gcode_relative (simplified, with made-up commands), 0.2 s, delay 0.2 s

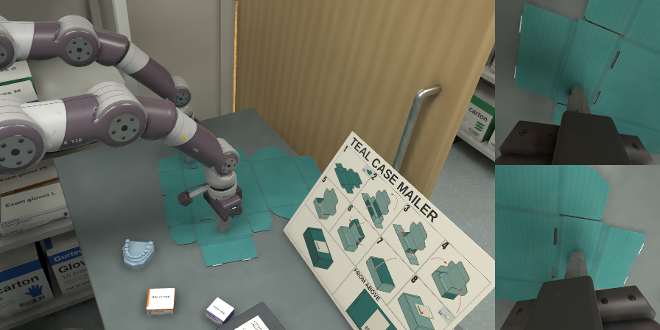R 588 -130 15, 4 0 -100, 11 -99 0, 0. L 612 153 16, 10 -1 -99, -7 -100 0, 0. Base. Camera 265 -808 846, 38 67 -64, 89 -46 4

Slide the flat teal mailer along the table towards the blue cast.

T1 G91 G1 X-4.3 Y-2.6 Z-0.4 A0.1 B0.3 C-0.5 S0.0
T2 G91 G1 X-17.0 Y-2.1 Z0.2 A0.2 B1.4 C-0.6 S0.0
